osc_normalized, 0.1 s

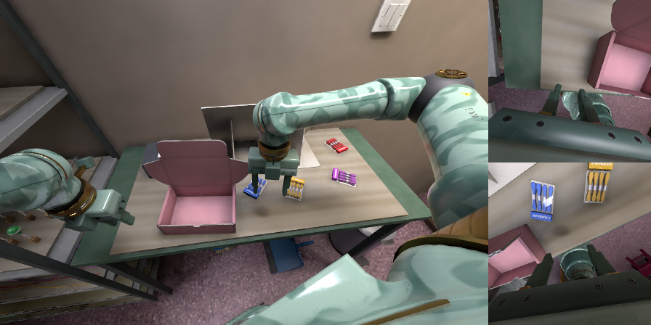R 361 -220 140, -15 4 -99, -55 -84 5, 66. L 456 145 125, 9 -14 -99, -43 -90 8, 32. Base. Head -27 47. Camera 149 -35 542, 61 -31 -73, -45 -89 0

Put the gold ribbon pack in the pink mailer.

[0.017, -0.149, -0.015, -0.058, -0.069, -0.059, -0.20, 0.000, 0.000, 0.000, 0.000, 0.000, 0.000, 0.42, 0.000, 0.000, 0.000, 0.000, 0.000]
